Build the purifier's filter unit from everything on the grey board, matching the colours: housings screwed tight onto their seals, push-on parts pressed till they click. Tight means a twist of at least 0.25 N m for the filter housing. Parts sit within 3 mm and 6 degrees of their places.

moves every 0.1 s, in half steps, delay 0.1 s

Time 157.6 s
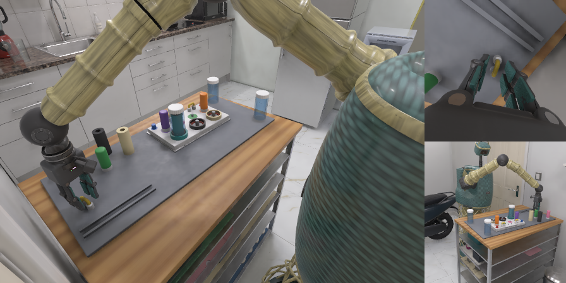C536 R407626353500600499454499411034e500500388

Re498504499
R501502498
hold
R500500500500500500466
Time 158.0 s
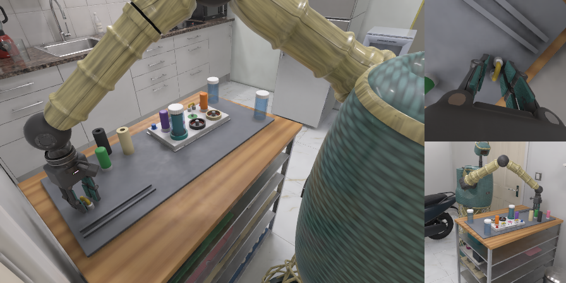C536 R407629353500600499454499411034e499501388

hold
hold
hold
hold
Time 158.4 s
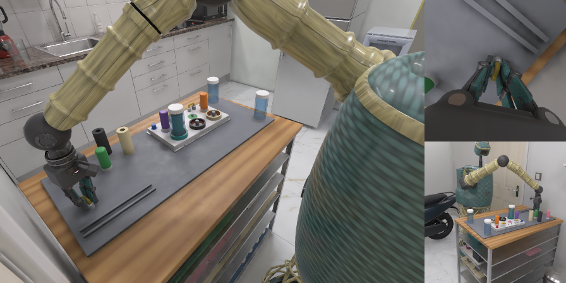C536 R407629353500600499454499411017e499501388

hold
R501486498
R502468501
R506442510500496500500
R511424523500492500500e531460527
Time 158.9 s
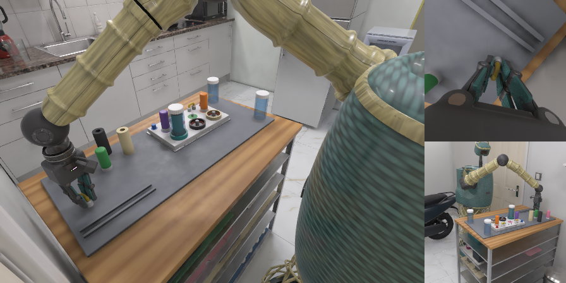C536 R407624353500600499454499411017e500499388

R519422546500486500500e541458548
R529428566501480498500e547460562
R536438579501476498500
R537444586501472498500
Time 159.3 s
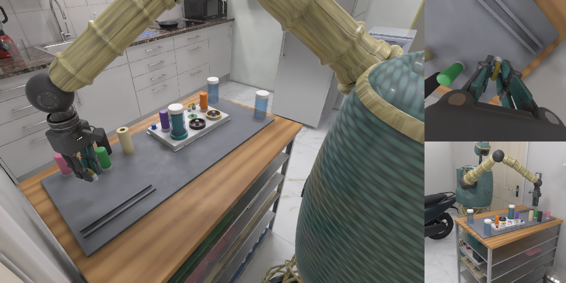C536 R412608364500600500465500406017e509490397

R540454590501470498500
R543462592501470498500e557484583
R542466593500470500500
R543468596498470499500
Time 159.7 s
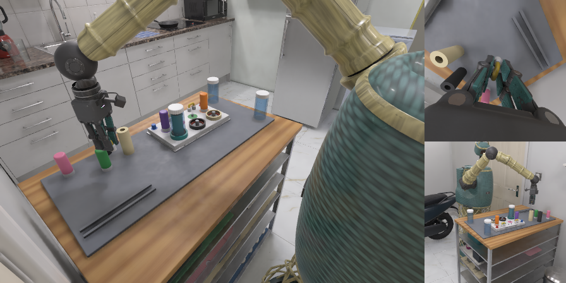C536 R421598384500600500487500401017e521484414

R543472596499470497500
R541476595501470498500e558502572
R543480596503470499500e559506573
R542482598503470499500
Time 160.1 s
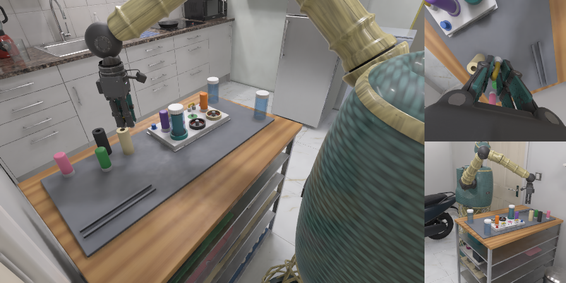C536 R431592405500600499510499401017e535483431

R544484599501468498500
R545488597501468498500e562516568
R543492596500470500500e561522565
R544496599500470500500e559522559
